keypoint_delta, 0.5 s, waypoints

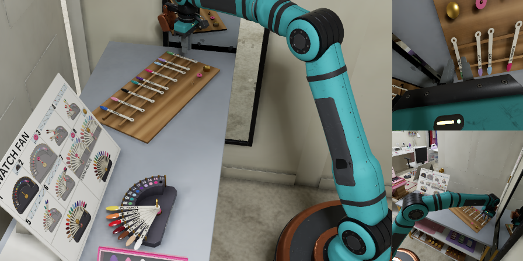R -7 904 1496, 0 100 0, -50 0 -86, 18. Camera 1729, 2 66 75, 100 -3 0

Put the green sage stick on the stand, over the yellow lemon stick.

R511537494500499500500499500
